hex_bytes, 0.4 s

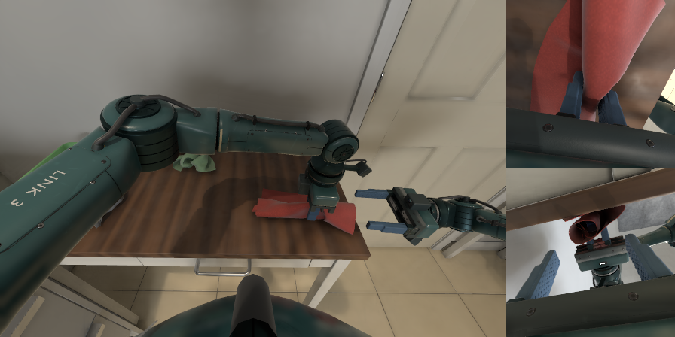R 268 386 288, -99 2 10, -10 -1 -99, 83. L 143 407 296, 0 100 2, -9 2 -100, 18. Base. Head 0 42. Camera 1278, 0 67 74, 100 0 0

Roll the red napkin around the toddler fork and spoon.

83A8458607E17C78043F5800800800800800800E2F800800800800800
